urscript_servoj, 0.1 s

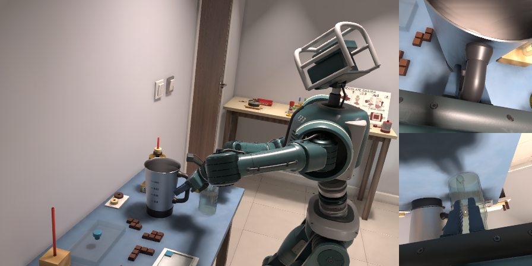R joints 30 31 -51 108 69 -57 -34, 403 18 73, 10 77 -63, -99 13 0, 11. L joints 85 43 -112 119 25 -70 -82, 505 157 109, 71 2 -70, 2 -100 0, 17. Torso joints 436. Base. Camera 108 1249 745, 28 -90 -33, -94 -33 10
servoj([0.5210, 0.5389, -0.8927, 1.8866, 1.2007, -0.9986, -0.5920]) # right
rq_move(230) # right
servoj([1.4827, 0.7479, -1.9521, 2.0786, 0.4408, -1.2203, -1.4276]) # left
rq_move(216) # left
set_torso([0.436])
set_base([0.000, 0.000, 0.0000])

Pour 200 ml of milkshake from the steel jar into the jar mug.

servoj([0.5152, 0.5606, -0.8839, 1.8952, 1.2180, -0.9987, -0.6053]) # right
rq_move(255) # right
servoj([1.4826, 0.7444, -1.9528, 2.0774, 0.4378, -1.2267, -1.4274]) # left
rq_move(255) # left
set_base([0.000, 0.000, 0.0003])
